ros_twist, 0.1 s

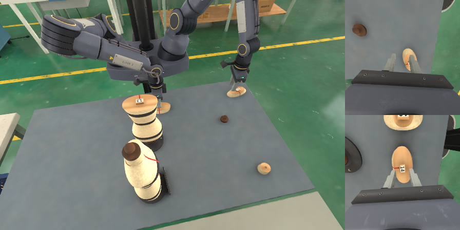R 337 23 56, 0 0 -100, -100 5 0, 37. L 330 424 94, 0 -1 -100, -99 16 0, 37. Base. Camera 884 14 691, -58 9 -81, 17 99 -2

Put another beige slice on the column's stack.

right_twist: {linear: {x: 0.000, y: 0.000, z: 0.000}, angular: {x: -0.02, y: -0.01, z: 0.00}}
right_gripper: {position: 0.037}
left_twist: {linear: {x: -0.060, y: 0.150, z: -0.084}, angular: {x: 0.03, y: 0.01, z: 0.92}}
left_gripper: {position: 0.037}
cmd_vel: {linear: {x: 0.000, y: 0.000}, angular: {z: 0.00}}
